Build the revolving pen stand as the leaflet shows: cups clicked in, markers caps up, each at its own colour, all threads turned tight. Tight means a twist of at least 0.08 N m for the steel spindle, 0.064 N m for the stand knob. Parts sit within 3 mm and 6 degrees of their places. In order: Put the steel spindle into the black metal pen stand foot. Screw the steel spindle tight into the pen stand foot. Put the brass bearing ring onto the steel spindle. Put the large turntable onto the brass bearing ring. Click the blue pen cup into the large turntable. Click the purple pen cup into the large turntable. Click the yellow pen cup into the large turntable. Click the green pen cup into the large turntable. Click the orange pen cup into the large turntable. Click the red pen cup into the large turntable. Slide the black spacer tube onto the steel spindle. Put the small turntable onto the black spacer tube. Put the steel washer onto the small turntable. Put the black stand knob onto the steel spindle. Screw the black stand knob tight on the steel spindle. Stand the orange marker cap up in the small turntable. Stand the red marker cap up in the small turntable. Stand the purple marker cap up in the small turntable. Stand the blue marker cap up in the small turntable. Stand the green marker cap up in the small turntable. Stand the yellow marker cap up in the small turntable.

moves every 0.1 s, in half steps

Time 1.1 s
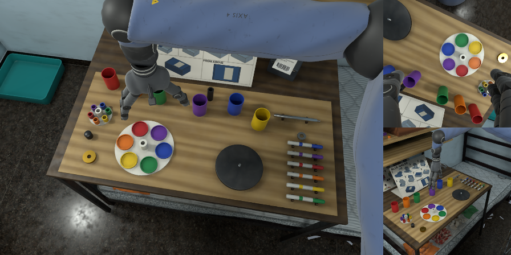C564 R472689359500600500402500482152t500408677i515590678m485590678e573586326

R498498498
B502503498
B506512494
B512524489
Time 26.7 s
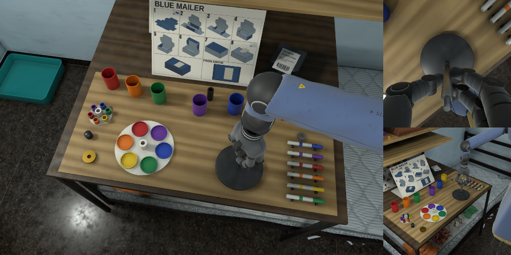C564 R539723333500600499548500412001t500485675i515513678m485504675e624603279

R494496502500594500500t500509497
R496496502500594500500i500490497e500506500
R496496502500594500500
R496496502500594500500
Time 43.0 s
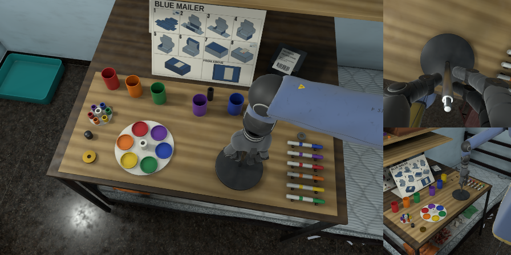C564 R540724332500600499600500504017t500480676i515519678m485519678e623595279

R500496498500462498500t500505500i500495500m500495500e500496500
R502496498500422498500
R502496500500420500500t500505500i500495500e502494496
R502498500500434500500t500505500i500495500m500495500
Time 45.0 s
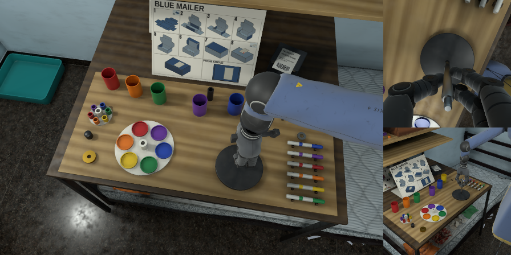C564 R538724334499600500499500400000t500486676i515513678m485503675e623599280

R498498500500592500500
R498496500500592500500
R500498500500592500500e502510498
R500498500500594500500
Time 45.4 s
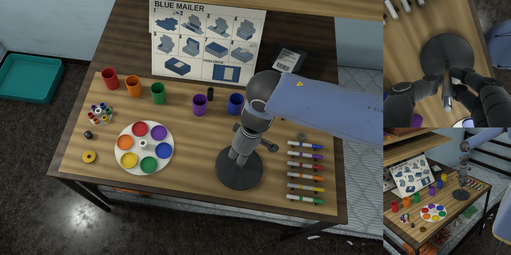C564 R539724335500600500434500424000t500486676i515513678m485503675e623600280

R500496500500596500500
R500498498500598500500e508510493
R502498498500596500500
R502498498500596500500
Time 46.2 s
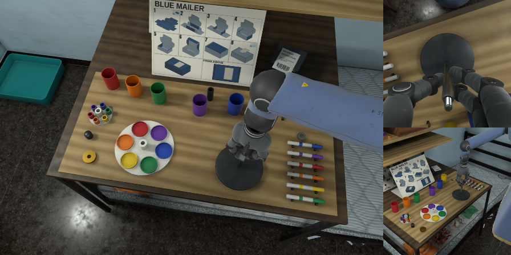C564 R541724336500600501418500557000t500486676i515513679m485503675e625604278

R500498494500592500500
R498496494500594500500e504508496
R498498494500580500500
R498498496500544500500
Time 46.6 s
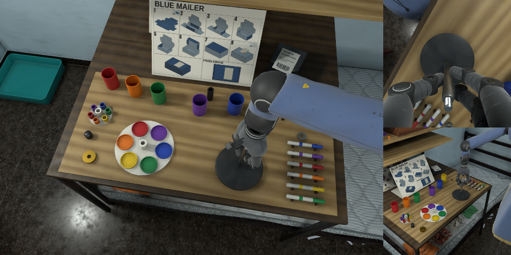C564 R542724335501600500467500594000t500486676i515513679m485503675e625605277

R496496498500514500500
hold
hold
R496498496502540502500t500507497i500493497e505502492
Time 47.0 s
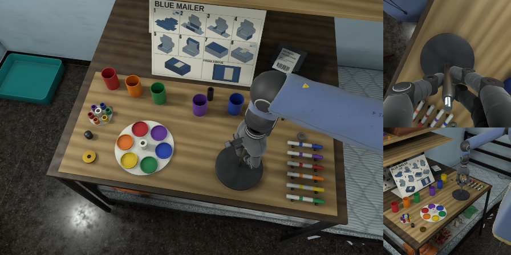C564 R542724335501600500473500596000t500486676i515513679m485503675e625605277

R496498494502578502500t500502499i500498499
R498496494500580500500t500499500i500501500m500501500
R496498496500560500500t500498500i500502500m500503500
R496498498500506500500t500496500i500503500m500504500e504500496
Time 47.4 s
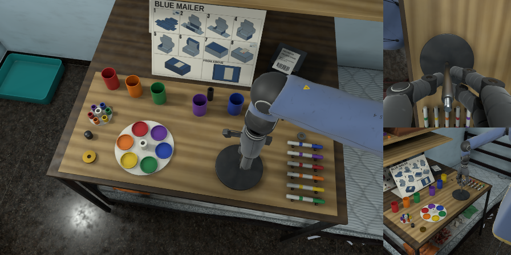C564 R542724334500600500523500597004t500483677i515515679m485504675e626607277

R498496502500446500500t500495500i500505500m500508501e498494500
R496496504500414500500t500495500m500511502
R496498502500406500500m500511503e502498498
R496498502500406500500t500501500m500508502
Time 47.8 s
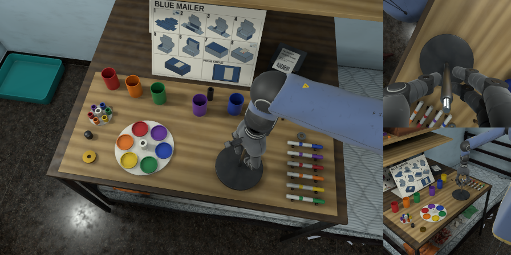C564 R541724335500600500460500592017t500478677i515519679m485515677e626605277

R496496502500406500500t500501500i500500499e500494500
R494496500502406500500
R492496501502406500500m500502501
R492496501500406498500e494494506
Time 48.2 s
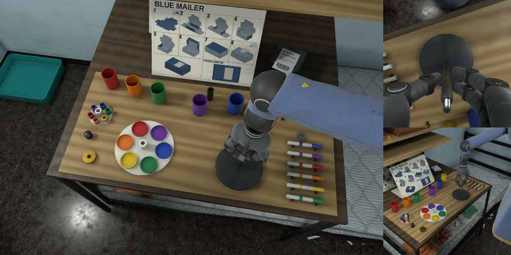C564 R540724336500600500409499542017t500479677i515519678m485518678e625604278

R492496501500404498500e494490506
R492498499500404500500e500494500
R494498496500406500500e500494500
R494496496502406500500
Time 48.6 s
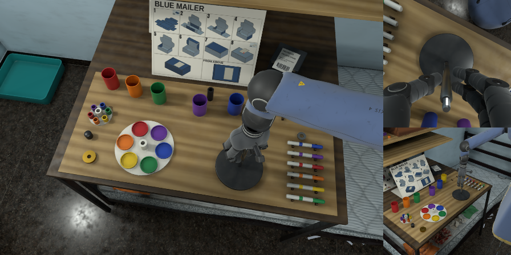C564 R539724336499600500405499470017t500479677i515519678m485519678e624602279

R492496495502406500500
R493498492500406498500e498494502
R494498494500404498500e498488502
R496496494500404500500
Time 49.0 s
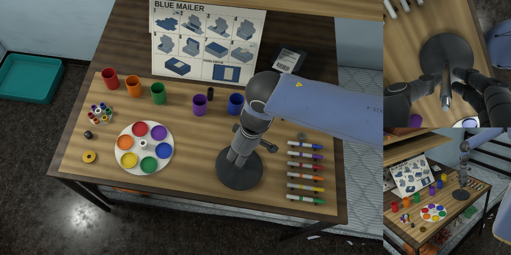C564 R538724335499600500449500414017t500479677i515519678m485519678e623600280

R497496492500406500500
R497496492500406500500e500494498
R497498492500404500500e498490500
R500496494502404500500e498494498
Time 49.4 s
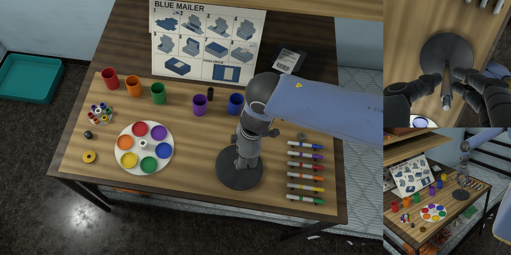C564 R538724334499600499520499402017t500479677i515519678m485519678e623598280

R500498494502406500500
R501498492500406500500
R504496494500406498500e500494498
R504496496500408498500
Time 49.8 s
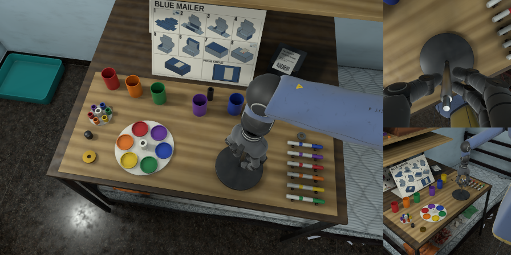C564 R539724333500600499580499439017t500479677i515519678m485519678e623597280

R502496496500410500500e504492494
R502498496500410500500
R502498498500412500500
R502496498500442500500
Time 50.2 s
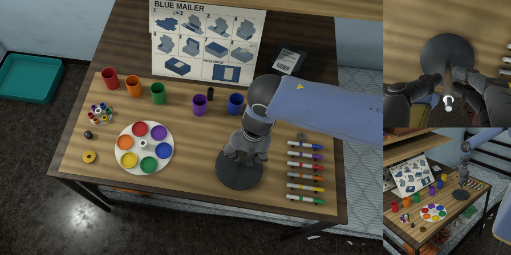C564 R540724332500600499600500500017t500479677i515519678m485519678e623595279

Re502498496
hold
hold
R500498498500462500500t500504500i500497500m500496500
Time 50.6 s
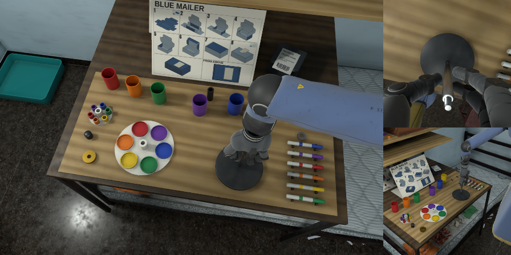C564 R540724332500600499600500508017t500479677i515519678m485519678e622595279

R502498500500422500500t500505500i500496500m500494500e504498496
R502498500500422500500t500505500i500496500
R502496500502434500500t500505500i500496500m500494500
R500498500502452500500t500505500i500496500m500494500e502496496
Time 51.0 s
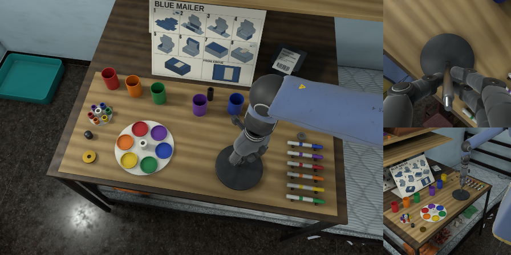C564 R541724333500600500581500559007t500485677i515515678m485512679e623594279

R500498500500472500500t500500499i500501500m500494500
R498496498500516500500t500503499i500498499m500498499
R496498496500564500500t500507497i500495498m500497498
R494498496500588500500t500512495i500491497m500495496e502510500
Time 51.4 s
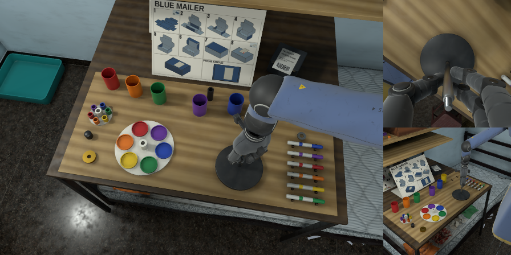C564 R541724332500600500592500538003t500486677i515514678m485507677e623594279

R492496497500592500500t500512495i500491497m500494497
R492496497500594500500t500512495
R494496498500594500500e504510498
R494496498500592500500i500490497
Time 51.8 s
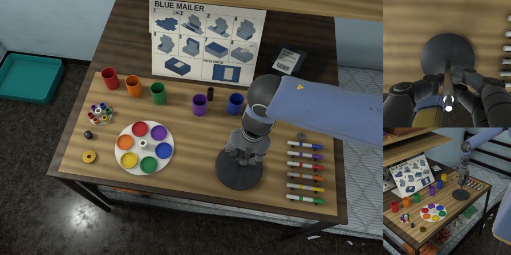C564 R539724332500600499595500468000t500487676i515514678m485503675e623595279

R494496498500592500500
R496496500500592500500e504510498
R496496500500594500500
R496496500500594500500e500506500
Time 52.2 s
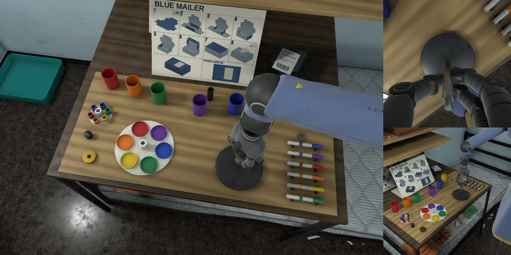C564 R538724333500600500551500414000t500487676i515514678m485503675e623597280

R496498500500592500500
R496498500500592500500
R498496500500594500500e504512498
R498496500500592500500
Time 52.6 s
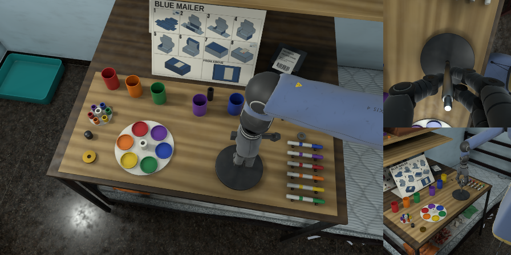C564 R538724335500600500482500402000t500486677i515514678m485502675e623599280

R498498500500596500500e504510498
R500498500500598500500
R500498500500596502500
R500498498500596502500e507510491
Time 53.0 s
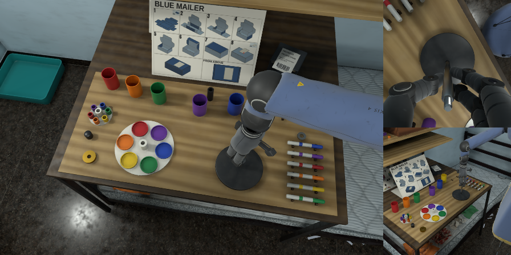C564 R539724336499600501420500439000t500486677i515513678m485502675e624601280

R502498498498596500500
R500498498498596500500
R500496496500596500500e506510494
R502496496500594500500
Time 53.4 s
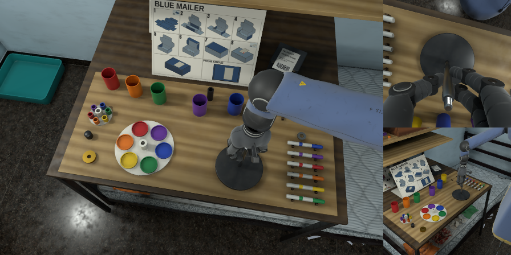C564 R540724336500600500400500509000t500486677i515513678m485502675e624602279

R500498494500594500500
R500498494500592500500e506508494
R500496494500592502500
R498496494500592500500
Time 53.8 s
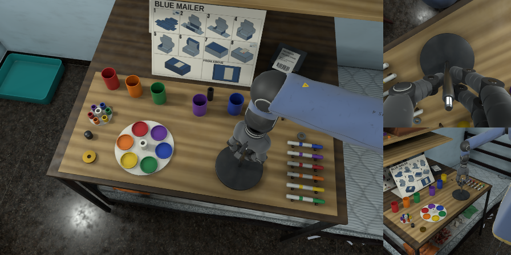C564 R542724335500600500430500572000t500487677i515514678m485502675e625604278

R498498494500592500500e504508496
R498498494500578500500
R496496496500542500500
hold
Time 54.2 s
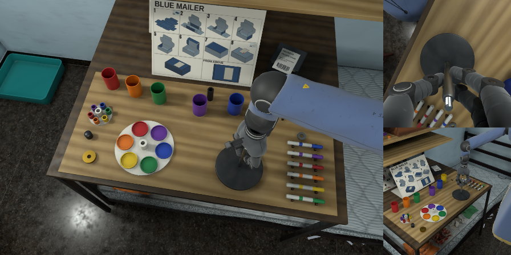C564 R542724335501600500469500595000t500486677i515514678m485502675e625605277

hold
R496496496500540500500t500509496i500492496
R496496494502578500500t500504499i500497499e506506494
R496498494502578500500t500499500i500501500m500501500
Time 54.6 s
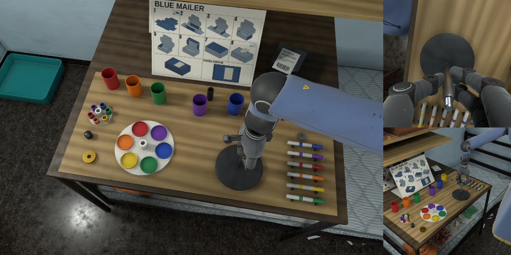C564 R542724334501600500505500600000t500486677i515514678m485502675e626606277

R496496496500560502500t500498500i500502500m500502500
R496498498500506502500t500497499i500503500m500504500
R498498502500446500500t500497499i500504500m500505500e498496500
R496496504500414498500t500495500m500511502
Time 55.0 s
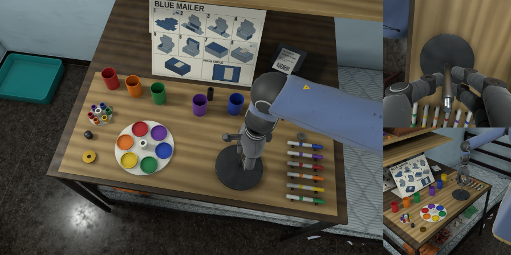C564 R542725334500600500495500600008t500482676i515518678m485507675e626606277

R494496504500408500500t500496500m500511503e500494500
R496498502500408500500m500509503
R496496500500406500500t500500499m500506502
R494496500500406500500t500501500e498494502
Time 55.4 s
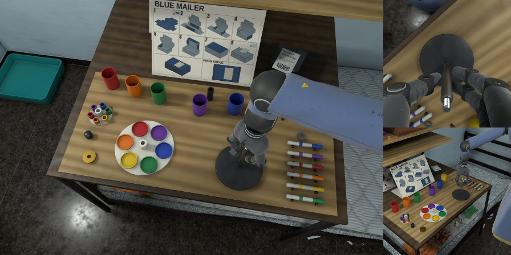C564 R541724335500600500430500572017t500479676i515519678m485517678e625605278

R494498500502404500500
R492496503502404500500e496494502
R492498501500406500500m500501500e498494502
R492496499500404498500e494494506
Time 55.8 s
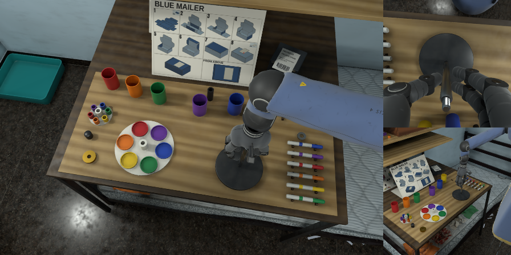C564 R540725336499600500400499507017t500480676i515519678m485519678e624603279

R492496497500404498500e500492502
R492496497500404500500e500496500
R494496494500406500500e502498498
R494498494502404500500
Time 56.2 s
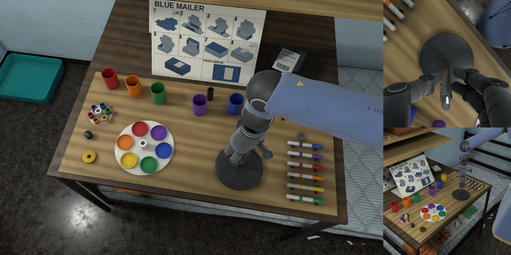C564 R539724335499600500422499438017t500480676i515519678m485519678e623601280

R494498494502404500500e498496500
R495498492500406500500
R495496492500406500500e500492498
R497498492500404498500e500494500
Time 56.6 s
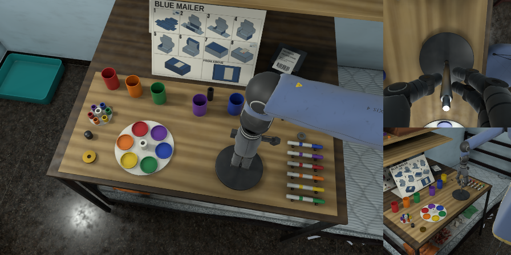C564 R538725334499600500484499401017t500480676i515519678m485519678e623599280

R499496492500404498500e502494498
R499496492500404500500e502494496
R500496494500404500500e506496494
R502498494500408500500
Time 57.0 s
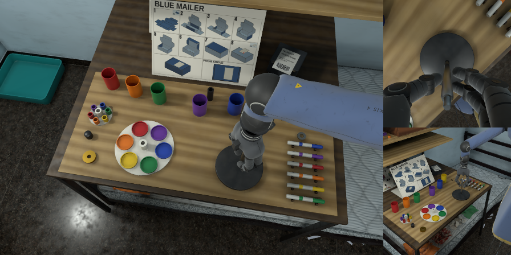C564 R538724333500600499554499416017t500480676i515519678m485519678e622597280

R502498494502408500500e505494492
R502496496502408500500
R502496496500408500500
R504498496500408498500e500496498
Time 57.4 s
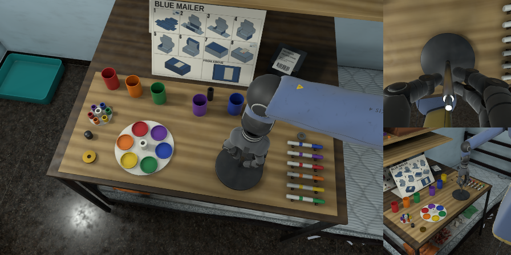C564 R539725332500600499596500471017t500480676i515519678m485519678e623596279

R504498498500408498500
R504496498500408500500e500492496
R504496500500410500500
R502496500500408500500
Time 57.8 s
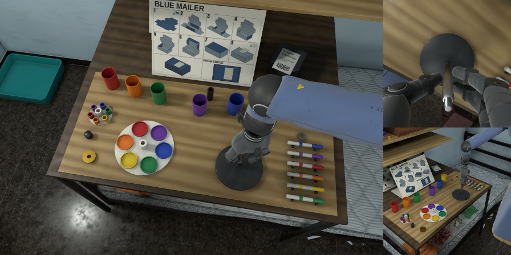C564 R541724333501600499592500540017t500480676i515519678m485519678e622594279

R502498500500414500500e500496498
R500498500500448500500
R498496500500482500500
hold
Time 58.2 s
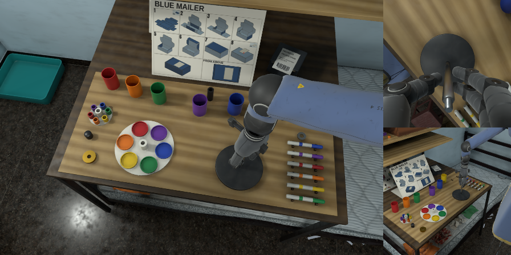C564 R541725333500600499574500568017t500480676i515519678m485519678e622593279

R500496498
hold
hold
Rt500505500i500494500m500495500
hold
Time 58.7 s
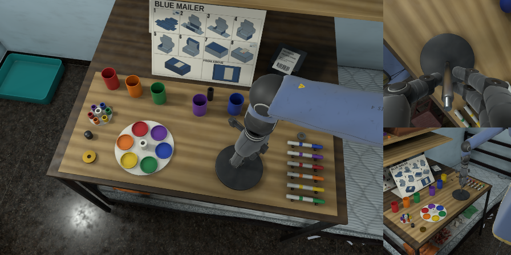C564 R541724333500600499574500567015t500481676i515518678m485518678e622593279

Rt500505500i500494500m500495500
Rt500505500i500494499m500495500
Rt500499500i500499499m500495500
Rm500495500
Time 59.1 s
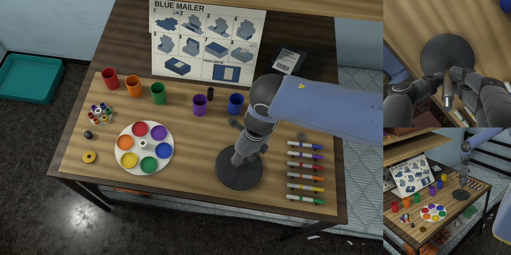C564 R541724333500600499574500567006t500484677i515514679m485512678e622593279

Rm500495500
Rt500510497i500492498m500495498
Rt500518493i500486495m500491495
Ri500486495m500492495
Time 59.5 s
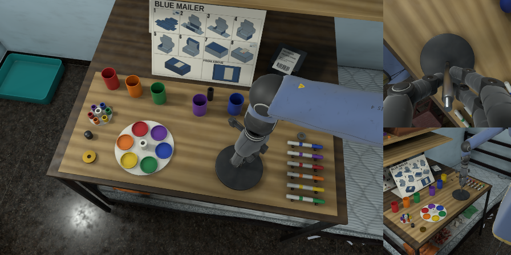C564 R541725333500600499574500567001t500486676i515513678m485505676e622593279

Rt500513495i500487495m500496498
Rt500514494i500485494m500498499
Rt500516492i500484493m500497498
R498496498500522500500t500519491i500481492m500494497
R496496496500558500500t500520490i500480491m500494497
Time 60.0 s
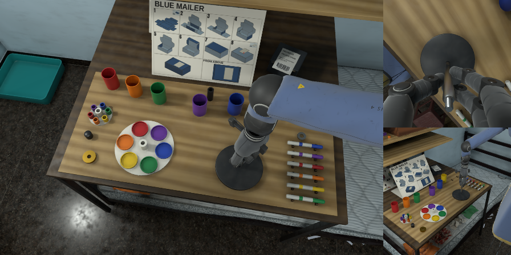C564 R541725333500600499578500562000t500487676i515513678m485500673e622593279

R494496496500582500500t500520490e504510498
R494496496500592500500
R494496496500594500500
R494496498500592500500e504508498
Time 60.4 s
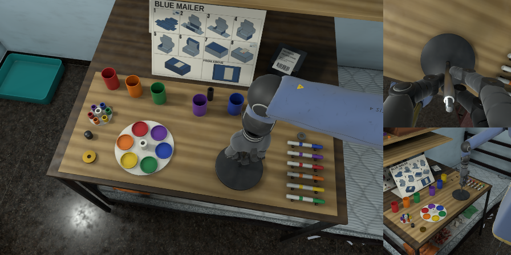C564 R540725332500600499600500501000t500487676i515513678m485499673e623596279

R494496498500592500500
R494496498500594500500
R494496498500596500500e504510498
R494496500500596500500
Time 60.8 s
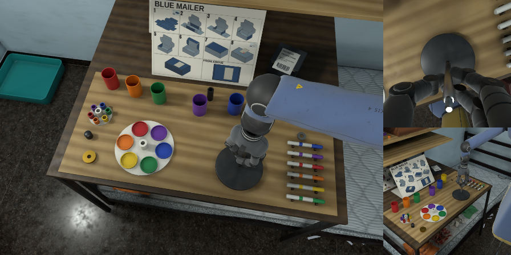C564 R539725333500600499576500435000t500487676i515513678m485499673e623597280

R494496500500596500500
R494496500500592500500e502510500
R496496500500580500500
R496496498500570500500
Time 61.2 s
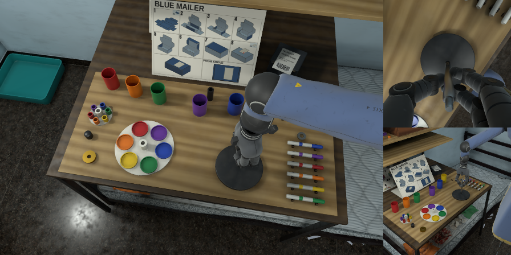C564 R538725334500600500520500402000t500487676i515513678m485499673e622598280

R496496498500564500500e506508496
R496496498500564500500
R496496498500564500500
R496496500500562500500e504508498
